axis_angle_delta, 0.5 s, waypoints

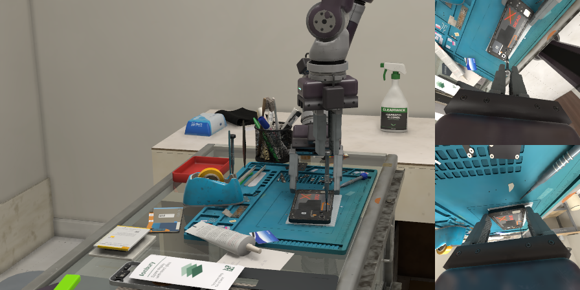R 402 74 25, -8 59 -80, -99 -14 0, 74. L 356 191 140, 0 -1 -100, -89 -46 0, 14. Base. Camera 121 1414 486, 33 -91 -26, -94 -33 -3

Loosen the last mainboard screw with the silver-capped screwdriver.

right position: 0.0 0.0 0.0; rotation: 0.90 -0.13 -0.42 0.2; gripper: 6.8
left position: 0.1 -0.3 0.3; rotation: 0.00 -0.01 -1.00 52.5; gripper: 0.0
base: 0.0 0.0 0.0
